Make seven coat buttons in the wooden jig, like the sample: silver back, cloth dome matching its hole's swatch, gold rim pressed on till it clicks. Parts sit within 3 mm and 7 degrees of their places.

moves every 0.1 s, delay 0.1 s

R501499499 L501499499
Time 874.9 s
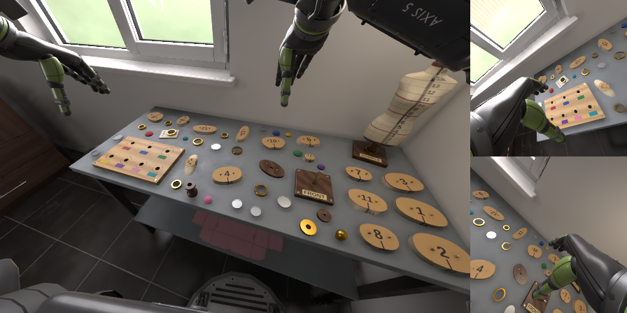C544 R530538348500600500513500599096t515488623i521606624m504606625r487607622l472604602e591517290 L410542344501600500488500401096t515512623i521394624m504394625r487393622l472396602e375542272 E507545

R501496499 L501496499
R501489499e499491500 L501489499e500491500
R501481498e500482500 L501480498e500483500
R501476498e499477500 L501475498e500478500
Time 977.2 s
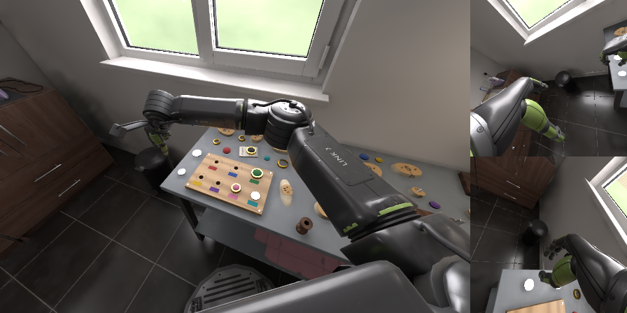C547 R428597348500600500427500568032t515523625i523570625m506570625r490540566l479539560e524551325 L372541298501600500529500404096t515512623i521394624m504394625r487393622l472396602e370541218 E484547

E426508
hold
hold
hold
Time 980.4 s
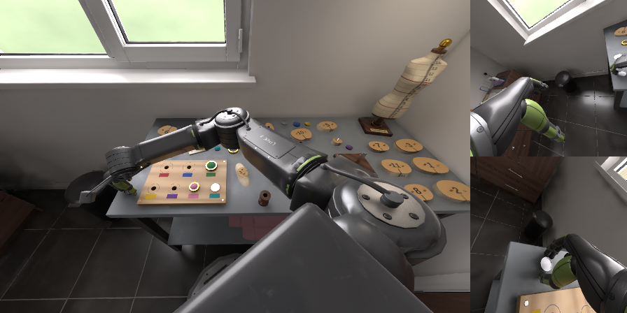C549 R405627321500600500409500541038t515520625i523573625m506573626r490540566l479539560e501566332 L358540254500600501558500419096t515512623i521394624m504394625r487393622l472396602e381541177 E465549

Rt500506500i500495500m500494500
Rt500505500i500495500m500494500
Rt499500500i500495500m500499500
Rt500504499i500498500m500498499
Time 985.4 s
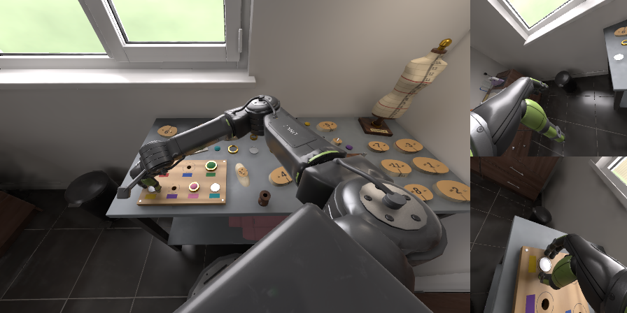C549 R428623322500600500409500541038t515520624i524574625m506574625r490541560l478540554e521563342 L358540254500600501558500419096t515512623i521394624m504394625r487393622l472396602e380541177 E465549

Rl501499504
Rl501499504
Rr500500502
R501495500
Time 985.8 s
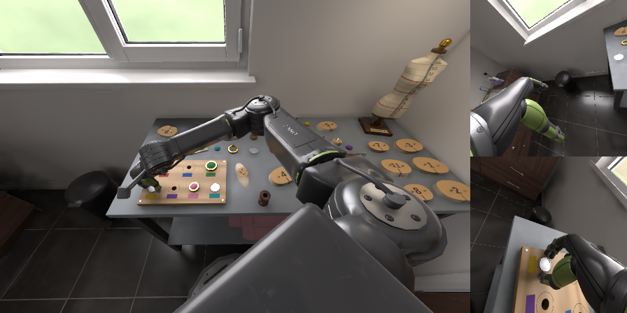C549 R428623322500600500409500541039t515520624i524574625m506573625r490541564l479539559e521563342 L358540254500600501558500419096t515512623i521394624m504394625r487393622l472396602e380541177 E465549

R502489500r500499501
R506483504500503500500i500499500r500499501
R515478510500507500500
R526481517500511500500
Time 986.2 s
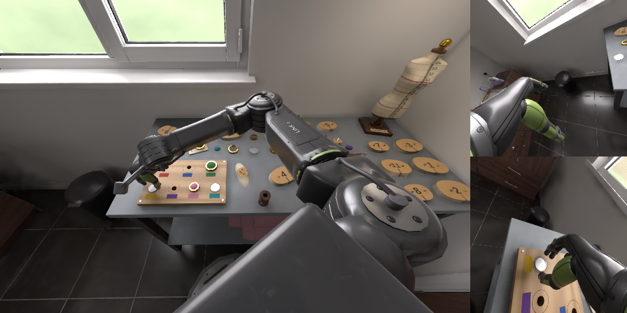C549 R430617323500600500410500544038t515520624i524573625m507573625r490540566l479539559e522561343 L358541254501600501558500419096t515512623i521394624m504394625r487393622l472396602e381541177 E465549

R537487525500513500500
R543494530500514500500
R545498531500515500500
R544499530500515500500
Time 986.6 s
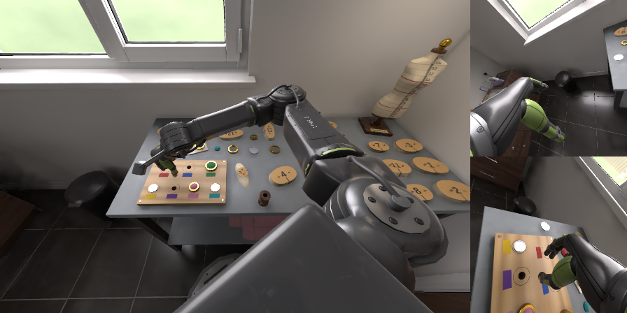C549 R446613334500600500421500561038t515520624i524573625m507573625r490540566l479539559e535558346 L358540254500600501558500419096t515512623i521394624m504394625r487393622l472396602e380541177 E465549

R543499531500515500500
R543499531500515499500
R544500531500515499500
R544500530500515500500
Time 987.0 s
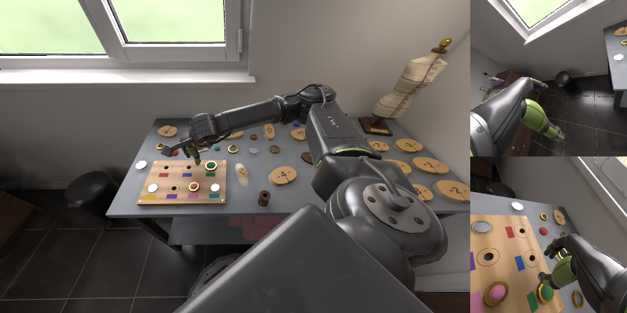C549 R465613348500600500437500578038t515520624i524573625m507573625r490540566l479539559e554557346 L357540254500600501558500419096t515512623i521394624m504394625r487393622l472396602e380541177 E465549

R545499530500515500500
R544499530500515500500
R543499531500515500500
R544499531500515499500
